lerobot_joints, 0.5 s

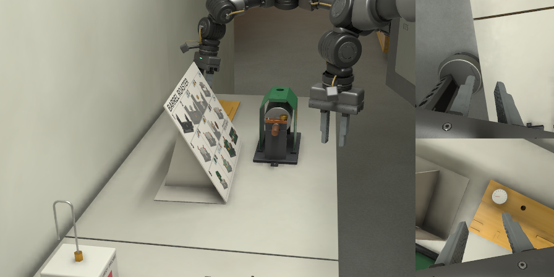R joints 106 37 -125 60 -61 25 -84, 677 -425 157, 19 11 -98, 38 -93 -4, 52. L joints 133 41 -125 126 -68 23 -138, 434 293 248, 0 0 -100, 80 -61 0, 31. Torso joints 838. Base. Camera 817 1482 754, -7 -92 -38, -100 9 -3
{"right_j1.pos": 106.4, "right_j2.pos": 36.5, "right_j3.pos": -124.6, "right_j4.pos": 59.9, "right_j5.pos": -60.9, "right_j6.pos": 24.9, "right_j7.pos": -83.6, "right_grip.pos": 47, "left_j1.pos": 133.5, "left_j2.pos": 40.7, "left_j3.pos": -125.0, "left_j4.pos": 125.7, "left_j5.pos": -68.1, "left_j6.pos": 23.1, "left_j7.pos": -137.8, "left_grip.pos": 28, "t1.pos": 838.1, "forward.pos": 0.0, "left.pos": 0.0, "turn_left.pos": 0.0}

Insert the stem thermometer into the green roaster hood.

{"right_j1.pos": 93.2, "right_j2.pos": 29.8, "right_j3.pos": -125.0, "right_j4.pos": 37.9, "right_j5.pos": -53.3, "right_j6.pos": 30.6, "right_j7.pos": -97.7, "right_grip.pos": 47, "left_j1.pos": 133.5, "left_j2.pos": 40.8, "left_j3.pos": -124.9, "left_j4.pos": 125.9, "left_j5.pos": -68.1, "left_j6.pos": 23.1, "left_j7.pos": -137.8, "left_grip.pos": 28, "t1.pos": 838.1, "forward.pos": -0.1, "left.pos": 0.0, "turn_left.pos": 0.0}
